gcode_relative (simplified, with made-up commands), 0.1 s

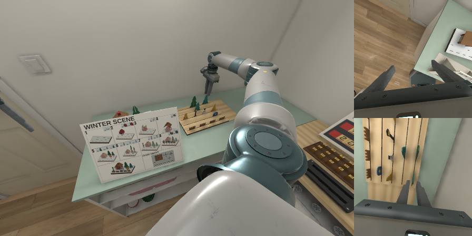R 484 -812 119, 0 0 -100, 91 -42 0, 22. L 684 160 308, 0 1 -100, 9 -100 -1, 128. Base. Head -47 44. Camera 111 -63 633, 49 -52 -70, -73 -68 0

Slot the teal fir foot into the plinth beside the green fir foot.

T1 G91 G1 X0.1 Y-0.1 Z-9.6
